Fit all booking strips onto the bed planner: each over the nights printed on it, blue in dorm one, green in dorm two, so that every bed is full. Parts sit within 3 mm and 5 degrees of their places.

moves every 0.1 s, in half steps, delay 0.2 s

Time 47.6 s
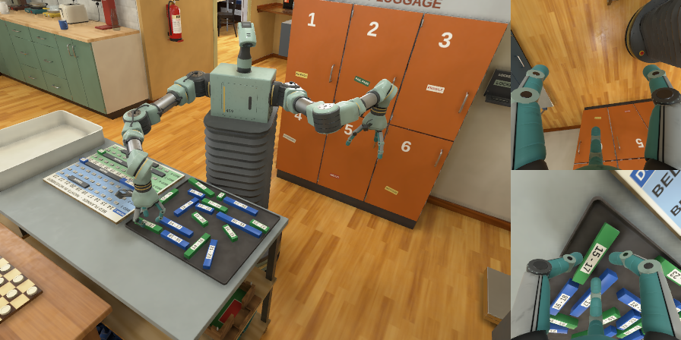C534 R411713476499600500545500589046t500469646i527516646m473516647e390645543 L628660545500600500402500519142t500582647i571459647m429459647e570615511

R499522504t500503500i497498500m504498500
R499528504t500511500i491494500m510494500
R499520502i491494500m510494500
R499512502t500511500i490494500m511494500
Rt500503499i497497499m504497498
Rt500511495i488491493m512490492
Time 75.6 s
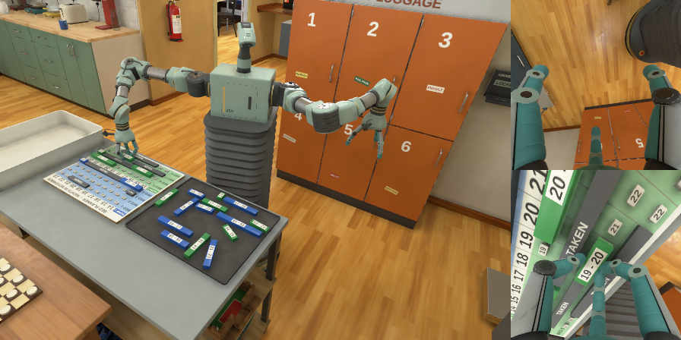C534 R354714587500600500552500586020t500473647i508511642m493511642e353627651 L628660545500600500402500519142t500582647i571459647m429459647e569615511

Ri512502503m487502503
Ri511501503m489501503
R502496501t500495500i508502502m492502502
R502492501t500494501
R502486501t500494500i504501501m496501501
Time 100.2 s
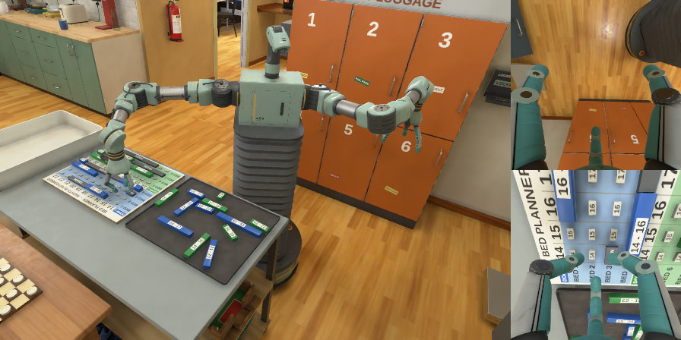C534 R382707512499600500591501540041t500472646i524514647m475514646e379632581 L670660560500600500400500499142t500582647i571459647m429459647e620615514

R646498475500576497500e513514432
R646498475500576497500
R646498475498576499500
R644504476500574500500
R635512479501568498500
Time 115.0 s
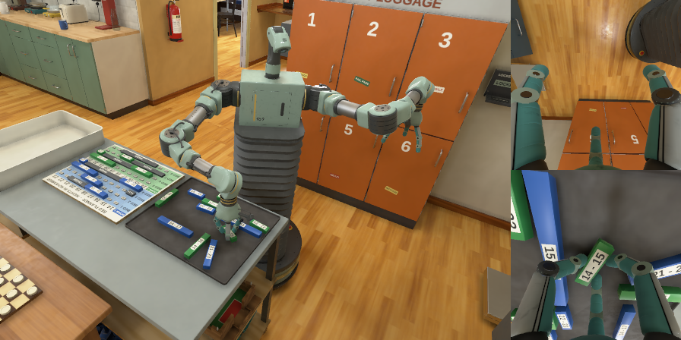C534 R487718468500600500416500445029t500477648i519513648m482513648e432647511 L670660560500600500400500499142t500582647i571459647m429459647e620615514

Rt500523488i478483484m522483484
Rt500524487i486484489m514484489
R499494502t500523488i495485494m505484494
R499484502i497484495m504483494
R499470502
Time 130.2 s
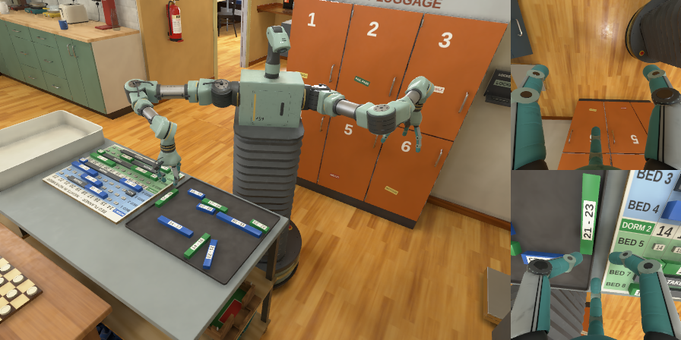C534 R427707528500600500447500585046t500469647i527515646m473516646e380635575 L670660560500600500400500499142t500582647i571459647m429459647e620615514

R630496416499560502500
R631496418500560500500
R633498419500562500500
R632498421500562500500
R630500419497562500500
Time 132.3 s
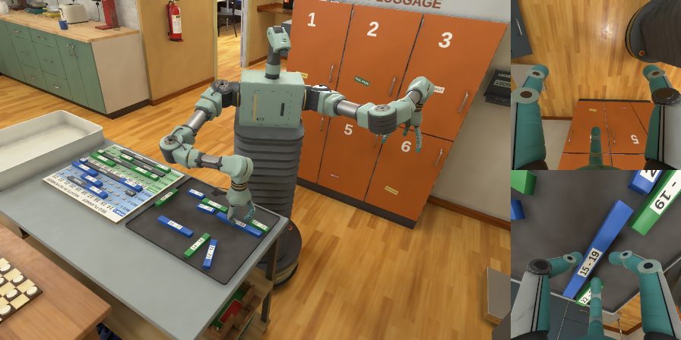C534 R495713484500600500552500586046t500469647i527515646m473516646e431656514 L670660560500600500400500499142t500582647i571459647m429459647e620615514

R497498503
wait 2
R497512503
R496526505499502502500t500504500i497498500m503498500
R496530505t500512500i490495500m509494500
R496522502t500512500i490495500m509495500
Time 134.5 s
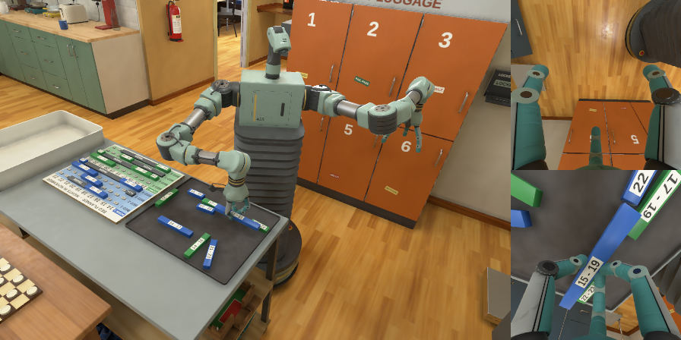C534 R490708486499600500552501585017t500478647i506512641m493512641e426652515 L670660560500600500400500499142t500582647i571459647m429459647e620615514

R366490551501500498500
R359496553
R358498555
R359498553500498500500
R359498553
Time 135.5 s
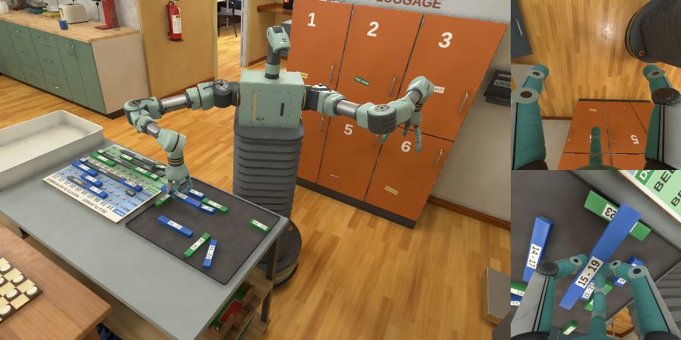C534 R427706509500600500552500586017t500478647i506512641m493512641e383639564 L670660560500600500400500499142t500582647i571459647m429459647e620615514

R359496553
R359496553
R359498553
R359498553
R361498554
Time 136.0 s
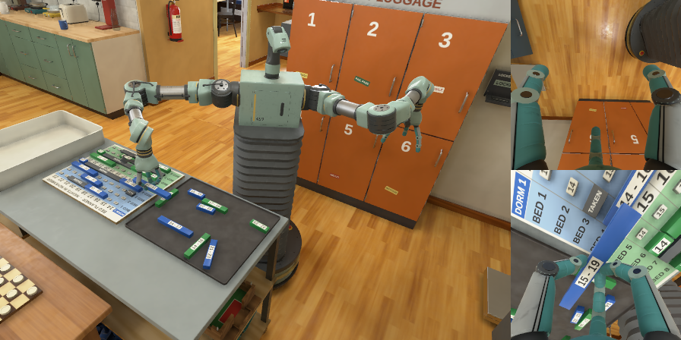C534 R394705521500600500552500586017t500478647i506512641m493512641e378629588 L670660560500600500400500499142t500582647i571459647m429459647e620615514

R361498554
R362500553
R373504549
R390510542
R419514533
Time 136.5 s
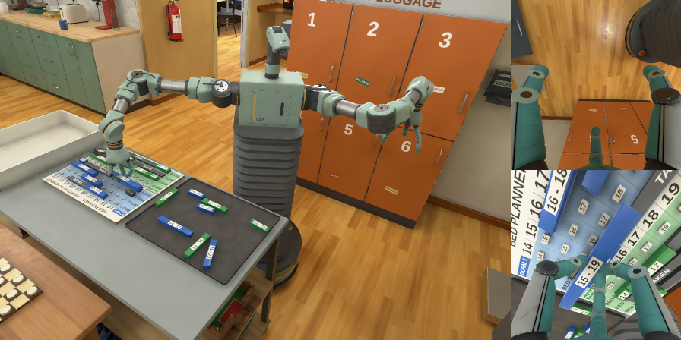C534 R362706533501600500552500586017t500478647i506512641m493512641e379623598 L670660560500600500400500499142t500582647i571459647m429459647e620615514

R448516521
R475510510
hold
hold
hold
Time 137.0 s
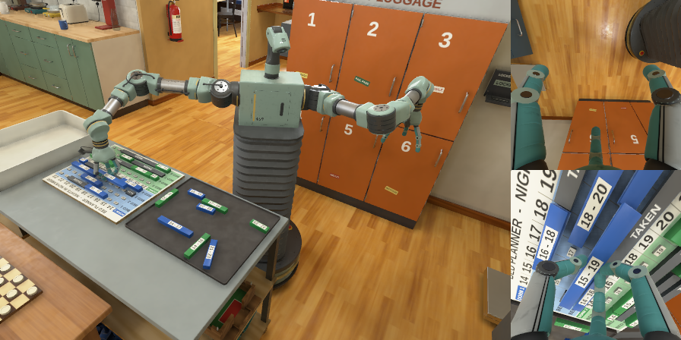C534 R350709538500600500552500586017t500478647i506512641m493512641e379624597 L670660560500600500400500499142t500582647i571459647m429459647e620615514

hold
R503496503
R506496502
hold
R504496501
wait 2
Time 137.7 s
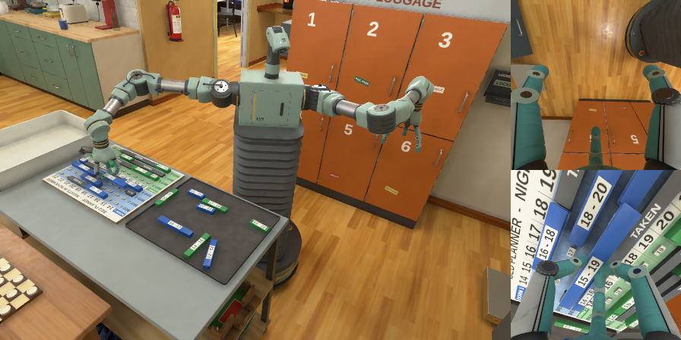C534 R351709538500600500552500586017t500478647i506512641m493512641e379624597 L670660560500600500400500499142t500582647i571459647m429459647e620615514

R502508501499496502500
R499518502
R499520502497496500500
R499514502
R502508501
R502504501t500517492i492489493m509491493
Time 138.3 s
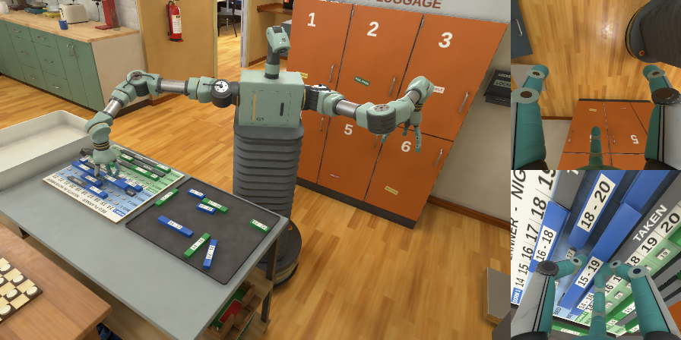C534 R350713538500600499550501587017t500478647i506512641m493512641e378625596 L670660560500600500400500499142t500582647i571459647m429459647e620615514

R502502501t500506498i497496498m503496498
Rt500499500i501500500m499500500
Rt500498500i502501500m498501500
Rt500497499i503502500m497502500
Rt500497499i504502500m496502500
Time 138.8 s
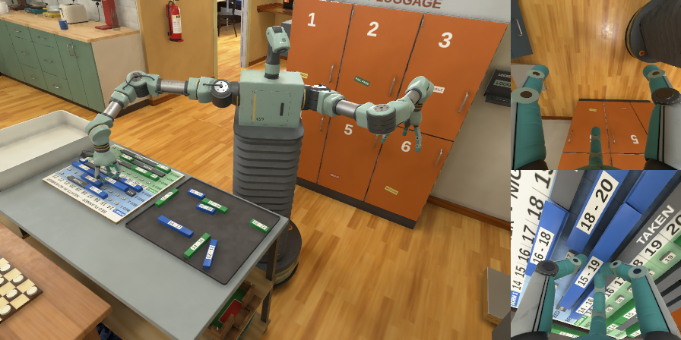C534 R350714538500600499550501587019t500476647i506512641m492512642e378625596 L670660560500600500400500499142t500582647i571459647m429459647e620615514

Rt500496500i511502503m491502503
Rt500498500i512501504m489501504
Ri511500504m490500504
R502492501i508500503m493500503
R502486501m496500501
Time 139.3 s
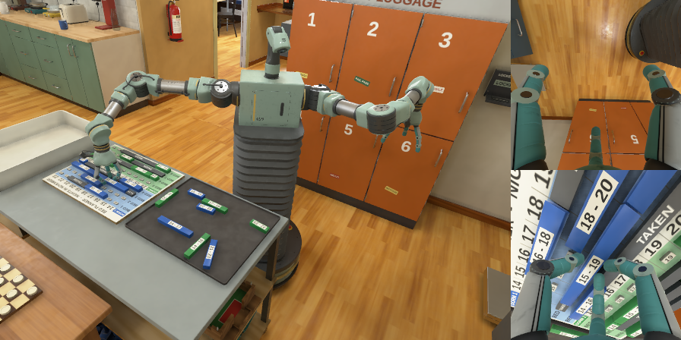C534 R350714538500600499550501587033t500471647i517515644m482514645e378625596 L670660560500600500400500499142t500582647i571459647m429459647e620615514

R502476501i504499501
R503468500t500498500i504500500m496501500
R514468493500504500500
R527472484500510500500t500499500
R553478463500520500500
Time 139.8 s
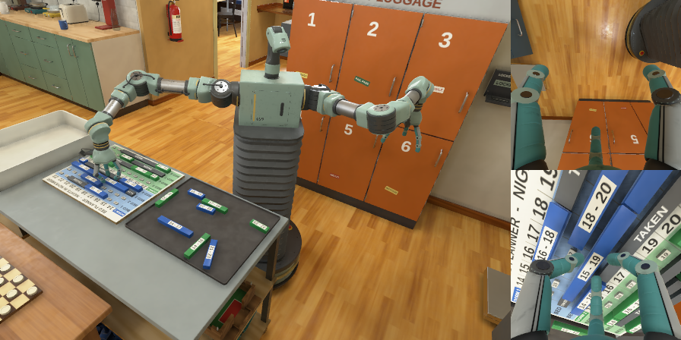C534 R350710537500600499550501587041t500471646i525514646m476515646e379624597 L670660560500600500400500499142t500582647i571459647m429459647e620615514

R575482443500530500500
R599490424500540500500
R614494416500546500500
R621496411500550500500
R622496410500550500500
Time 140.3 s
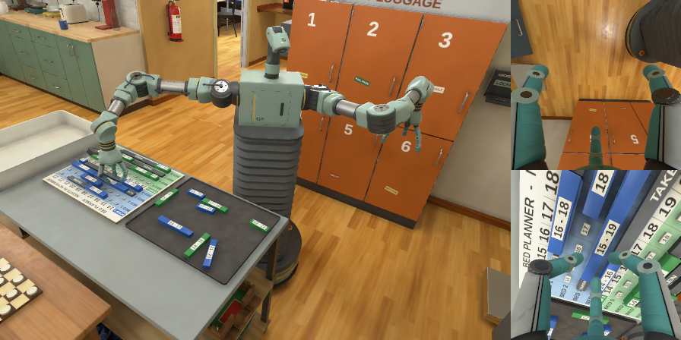C534 R366707525499600499567501574044t500470646i526515646m474515646e378627591 L670660560500600500400500499142t500582647i571459647m429459647e620615514

R622498410500550500500e511548407
R622498410501550498500e519542398
R622496407501550498500
R622496407500550500500
R622498410500550500500
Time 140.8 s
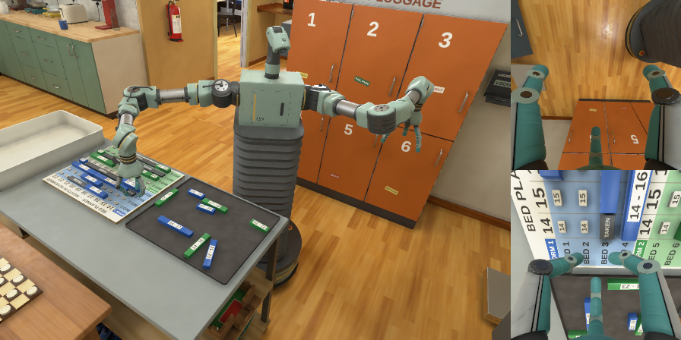C534 R394707504499600500591501542044t500470646i526515646m474515646e381637570 L670660560500600500400500499142t500582647i571459647m429459647e620615514

R622498410498550499500
R622496410498550499500
R622496410498550499500
R622496410500550500500
R619498410500550500500
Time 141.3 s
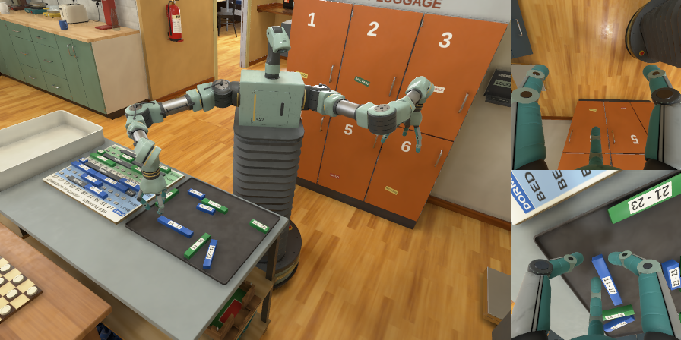C534 R422706482500600500600500504044t500470646i526515646m474515646e394645544 L670660560500600500400500499142t500582647i571459647m429459647e620615514

R621500409500550500500
R618504412500548500500
R610510418500544500500
R595518429497540500500
R570526449497530500500
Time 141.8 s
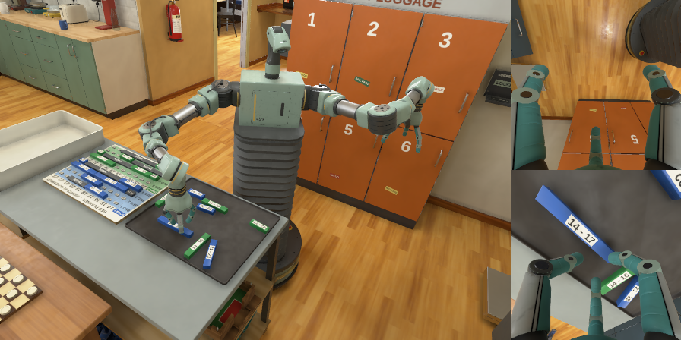C534 R449707461500600501594501465044t500470646i526515646m474515646e418650520 L670660560500600500400500499142t500582647i571459647m429459647e620615514

R545530470498520499500
R520522486
hold
hold
hold
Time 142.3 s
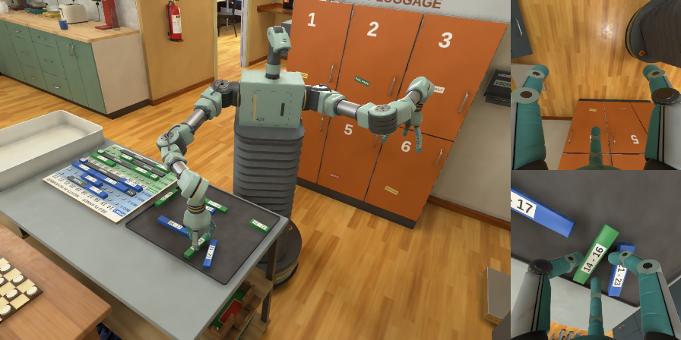C534 R462713451500600501585500448044t500470646i526515646m474515646e430653514 L670660560500600500400500499142t500582647i571459647m429459647e620615514

hold
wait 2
R496498505
R495498503
hold
hold
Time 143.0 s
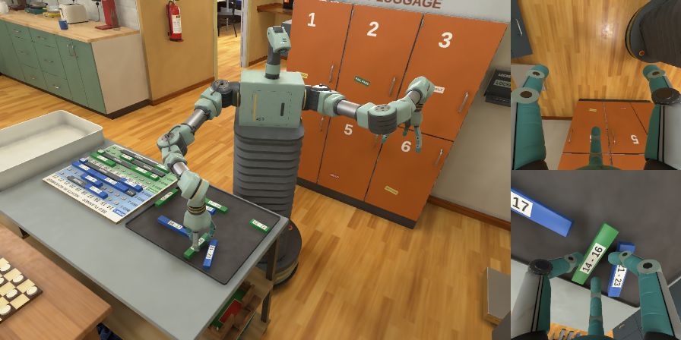C534 R462713451500600501585500448044t500470646i526515646m474515646e430653514 L670660560500600500400500499142t500582647i571459647m429459647e620615514

hold
R500510503499500502500
R503524503t500504500i497499500m503498500
R503530503499500502500t500512500i490495500m510494500
R500522503
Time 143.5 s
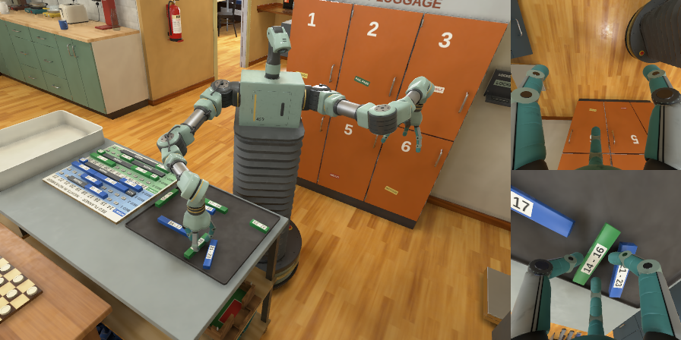C534 R462715451500600500585500448043t500471646i526515646m474515646e430654514 L670660560500600500400500499142t500582647i571459647m429459647e620615514

R499510504t500512500i490494500m510494500
R499504504t500505498i497496498m504496498
Rt500513493i488490492m512490492
Rt500520488i480484485m521484484
Rt500522488i479484485m521483485
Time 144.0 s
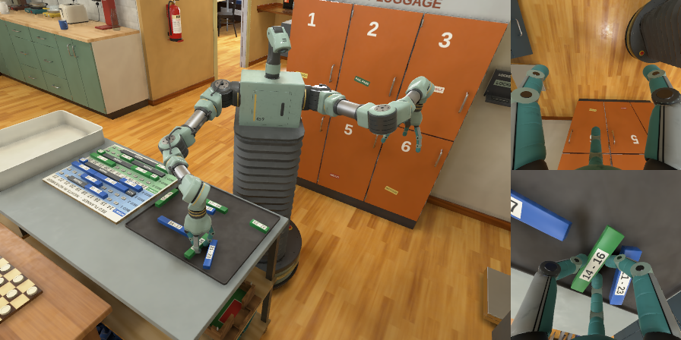C534 R462718451499600500585501448028t500477647i517513646m483513647e431656514 L670660560500600500400500499142t500582647i571459647m429459647e620615514

R500498503t500521489i482486487m518485487
R500492503i490486492m510486492
R500484503i490487491m510487491
R499470502
R496456505
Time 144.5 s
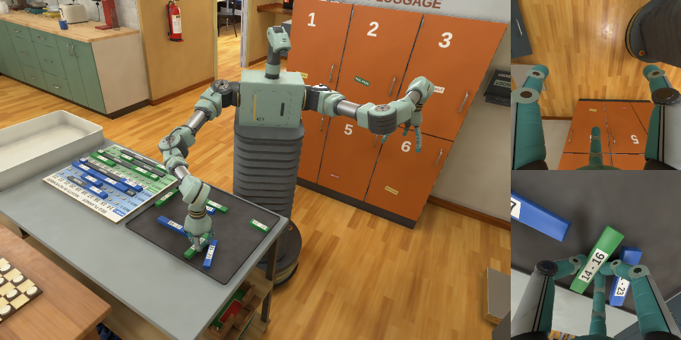C534 R462718451499600500585501448017t500477646i507511641m494511641e431656514 L670660560500600500400500499142t500582647i571459647m429459647e620615514

R490450515500496500500
R479450527500490500500
R458456549500478500500
R440466573500466500500
R421480595501456498500
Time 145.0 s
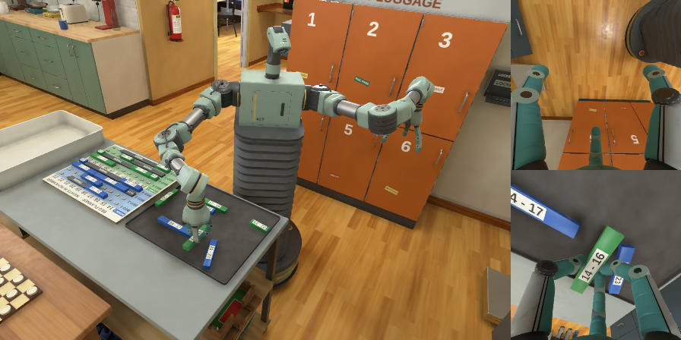C534 R459708455499600500589501454017t500477646i507511641m494511641e424650516 L670660560500600500400500499142t500582647i571459647m429459647e620615514

R410490610501450498500
R405496616501446498500
R405498616501446498500
R405498616501446498500
R405498616503446500500
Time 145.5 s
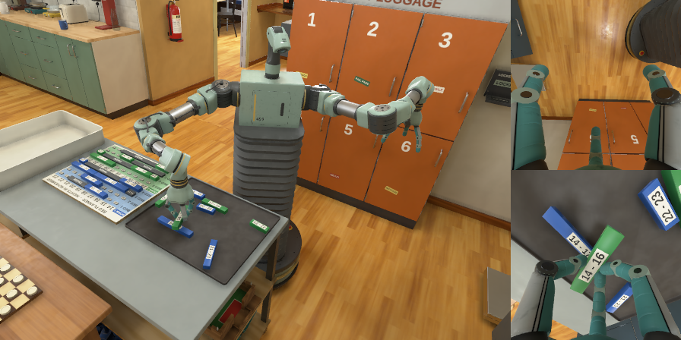C534 R439705479500600499600500491017t500477646i507511641m494511641e399647537 L670660560500600500400500499142t500582647i571459647m429459647e620615514

R405498616502446501500
R407498615502446501500
R407498615500446500500
R407498615501446498500
R405498616501446498500
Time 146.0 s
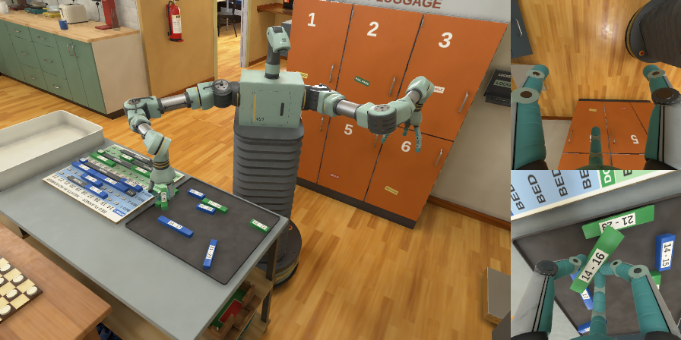C534 R417705506500600500594500534017t500477646i507511641m494511641e383639567 L670660560500600500400500499142t500582647i571459647m429459647e620615514

R405496616500446500500
R405498616500446500500
R409500615502446501500e500442616
R416506604502450501500e507452599
R426510592500456500500e512460579
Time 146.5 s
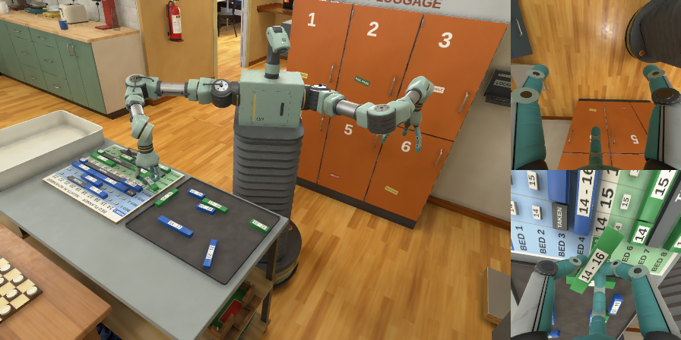C534 R395706532500600500571500570017t500477646i507511641m494511641e378624597 L670660560500600500400500499142t500582647i571459647m429459647e620615514

R444516568500468500500e509474550
R464516545500478500500
R483510523
R494504510
hold
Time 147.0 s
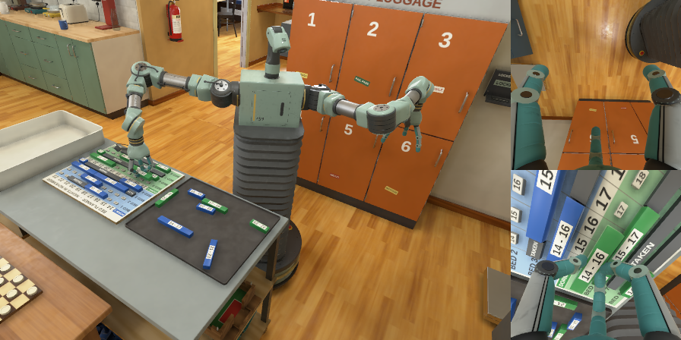C534 R383709547500600500552500585017t500477646i507511641m494511641e380618609 L670660560500600500400500499142t500582647i571459647m429459647e620615514

hold
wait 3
R504498501
hold
hold
R502496501
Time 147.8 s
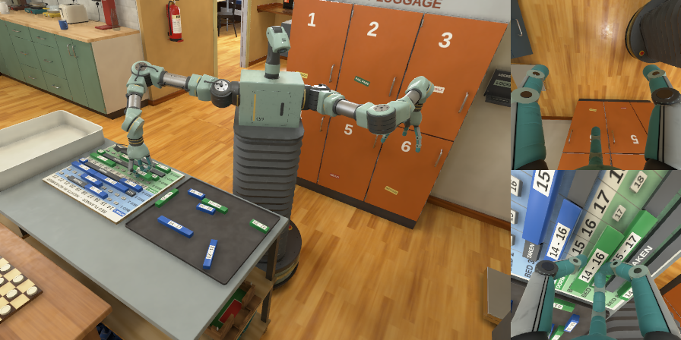C534 R384710547500600500552500585017t500477646i507511641m494511641e380618609 L670660560500600500400500499142t500582647i571459647m429459647e620615514

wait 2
R500508500496498502500
R498518499495498503500
R498520499
R499514502
R500508503
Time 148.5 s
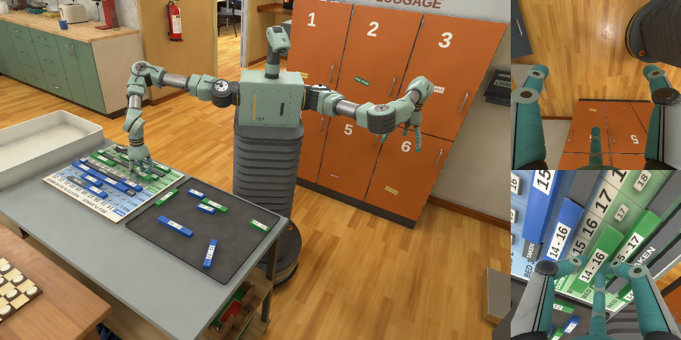C534 R384712546499600498551502586017t500477646i507511641m494511641e380619609 L670660560500600500400500499142t500582647i571459647m429459647e620615514

R500506503t500516493i491491494m509491494
Rt500506498i497496498m503496498
R500500500t500499500i501500500m499500500
Rt500498500i502501500m498501500
R500498500t500497499i503501500m497501500
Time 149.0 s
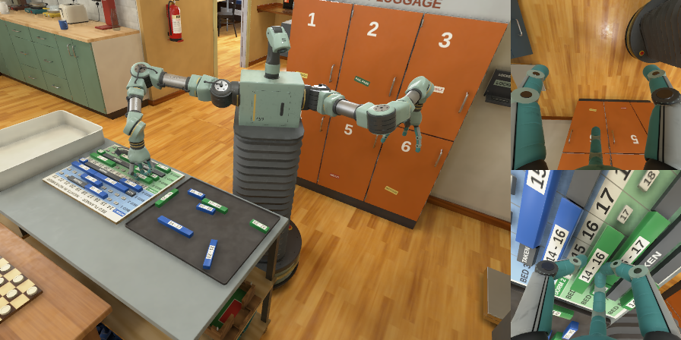C534 R383714546499600498551502586018t500477647i507512641m494512641e380619608 L670660560500600500400500499142t500582647i571459647m429459647e620615514

Rt500497499i503501500m497501500
hold
Rt500499500
Rt500501500
hold
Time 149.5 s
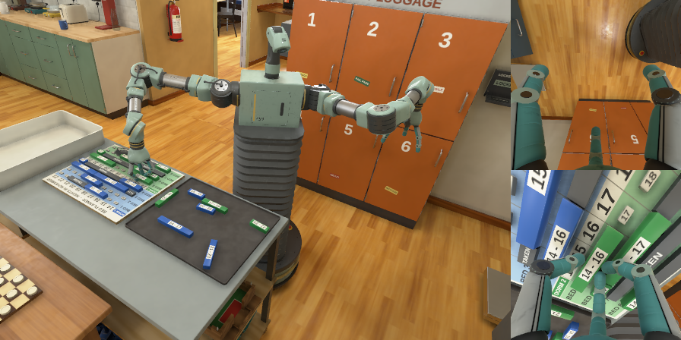C534 R383714546499600498551502586025t500472646i510513641m490513641e380619608 L670660560500600500400500499142t500582647i571459647m429459647e620615514

hold
R502492501
R502486501
R502476501
R503470503t500496500i508502502m492502502
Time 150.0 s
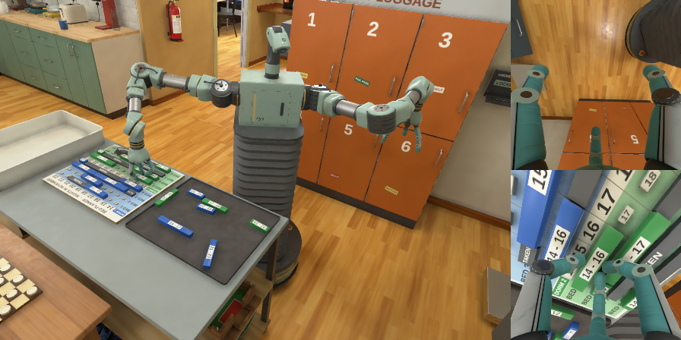C534 R383713546499600498551502586024t500473646i510514641m490514642e380619608 L670660560500600500400500499142t500582647i571459647m429459647e620615514

R514470496t500496501i512502504m488502504
R530474489i513502504m487502504
R560480473i509501503m490501503
R591484459i506500502
R619490444500502500500
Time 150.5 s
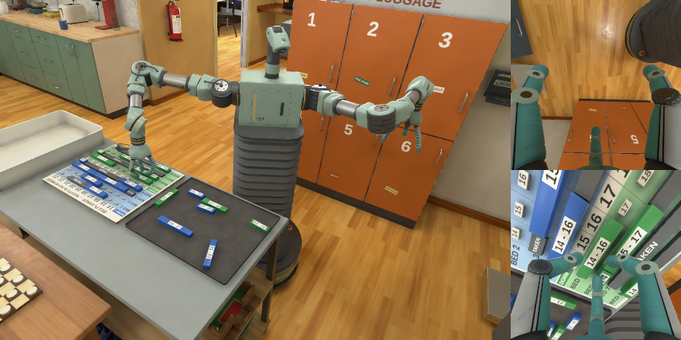C534 R388708544499600498551502586041t500469647i523515645m477515646e380618608 L670660560500600500400500499142t500582647i571459647m429459647e620615514

R637494436m498500501
R645496432501502498500
R647498434501502498500
R647498434e520576351
R647498434500504500500e538572340
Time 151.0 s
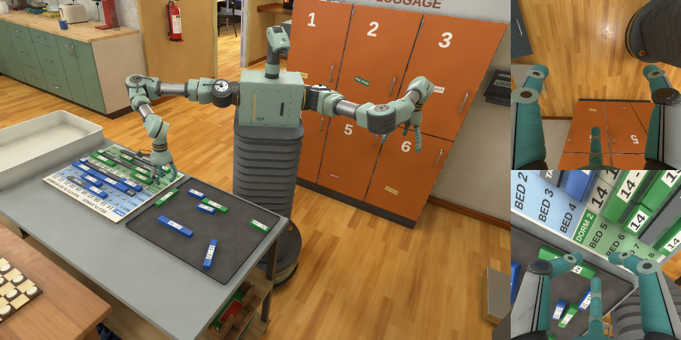C534 R419707529499600499552501585045t500469647i526515647m473515647e379631585 L670660560500600500400500499142t500582647i571459647m429459647e620615514

R645496432
R645496432
R647496434498502499500
R647498434
R647498434500502497500
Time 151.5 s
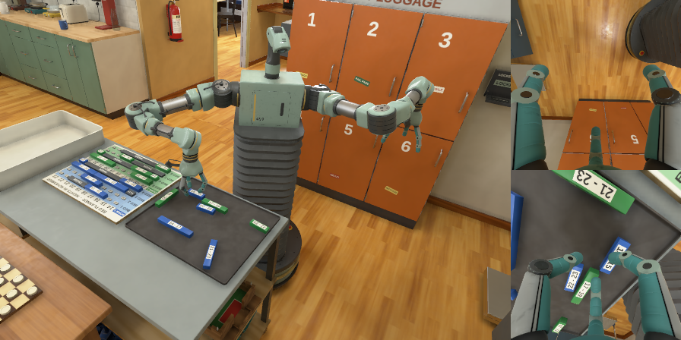C534 R452707513499600499554501584045t500469647i526515647m473515647e392646548 L670660560500600500400500499142t500582647i571459647m429459647e620615514

R647498434501502498500
R647498434
R647498434500502500500
R645500432498502499500
R641502434498504499500
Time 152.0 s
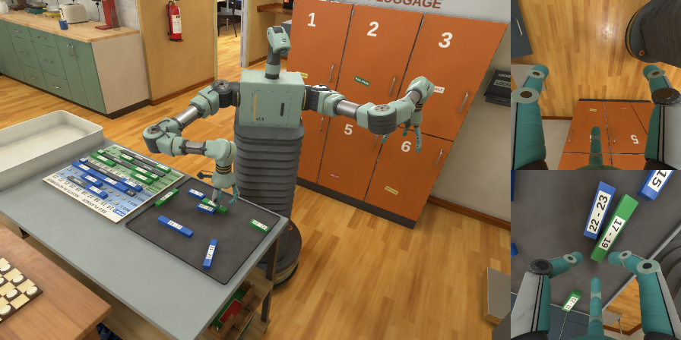C534 R486707497499600500556500583045t500469647i526515647m473515647e420652519 L670660560500600500400500499142t500582647i571459647m429459647e620615514

R630510441
R614518447
R582526463
R552530476
R523522491
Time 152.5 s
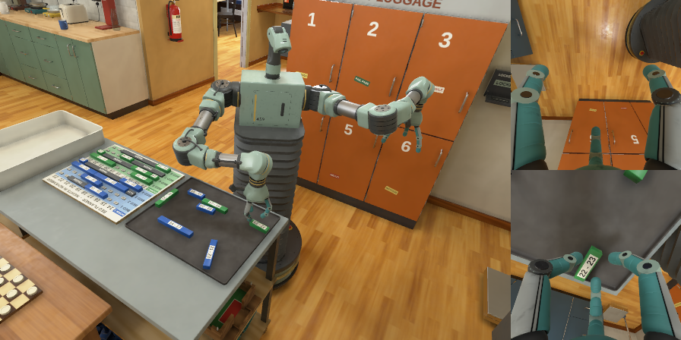C534 R515710483499600500557500582045t500469647i526515647m473515647e449654507 L670660560500600500400500499142t500582647i571459647m429459647e620615514

R508508497
hold
hold
hold
hold
R497498503
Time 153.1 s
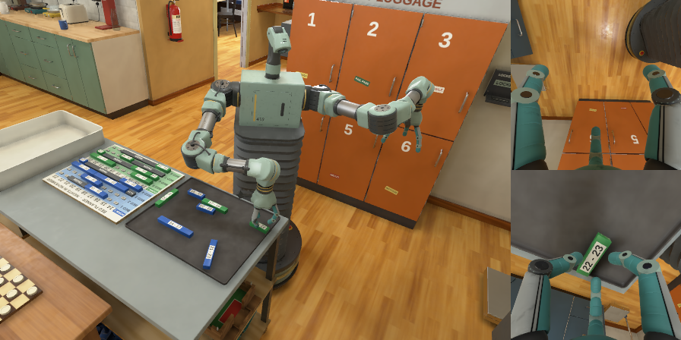C534 R518713481499600500557501582045t500469647i526515647m473515647e453656507 L670660560500600500400500499142t500582647i571459647m429459647e620614514

R495498503
hold
hold
hold
R497512503501502498500
R495526503t500505500i496498500m504498500
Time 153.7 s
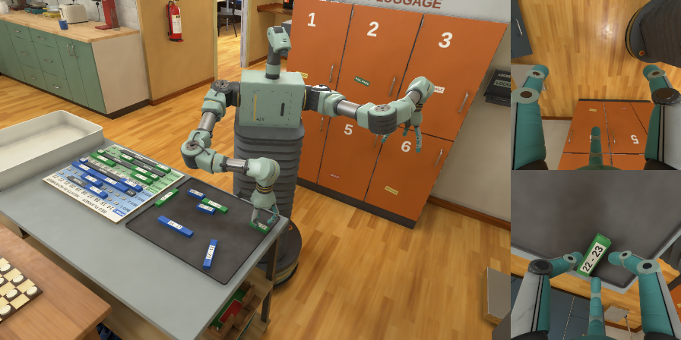C534 R518713481500600500557501582045t500469647i526515647m473515647e452656507 L670660560500600500400500499142t500582647i571459647m429459647e620615514

R495530503t500513500i490494500m511494500
R494520500t500513500i489494500m511494500
R497510500t500510500i489494500m511493500e503500500
Rt500506497i496496497m505495497
Rt500514492i488489491m513489491
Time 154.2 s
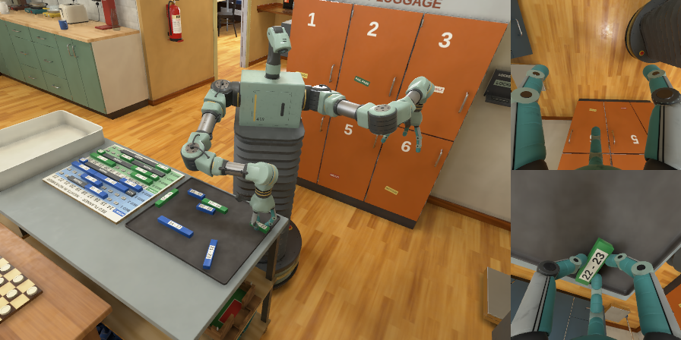C534 R518718481500600500558500582029t500477648i518513648m482513648e452659508 L670660560500600500400500499142t500582647i571459647m429459647e620615514

Rt500522488i480484484m521484484
Rt500523487i480483485m521483484
Rt500524488i487484490m512484490
R497492503t500522488i495484494m503484494
R497484503t500523488i496483494m503483494
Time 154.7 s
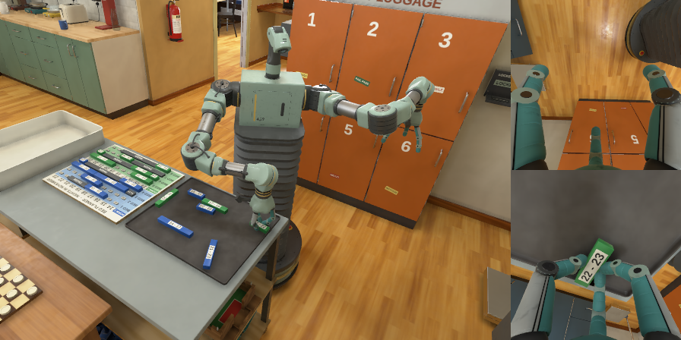C534 R518718481500600500558500582016t500477647i507511641m494511641e452658508 L670660560500600500400500499142t500582647i571459647m429459647e620615514

R499468502
R497456503i497483494m502483495
R488448508
R470450516i499482494m501482495
R440456530
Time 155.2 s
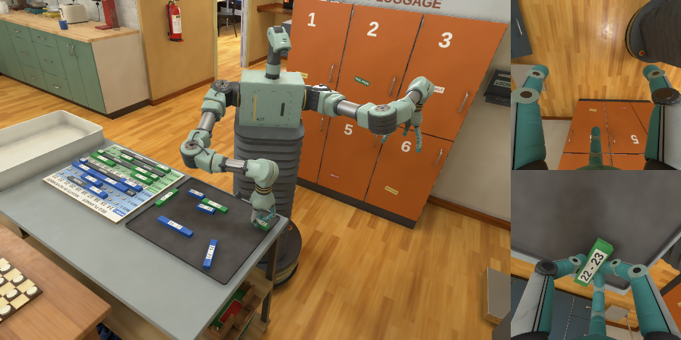C534 R517712482500600500558500582016t500476647i507510642m493510642e451654507 L670660560500600500400500499142t500582647i571459647m429459647e620615514

R413466543t500525487i500482495m499482495
R387480558
R372490566500498500500i501482496m498482496
R365496574
R364498575502498501500
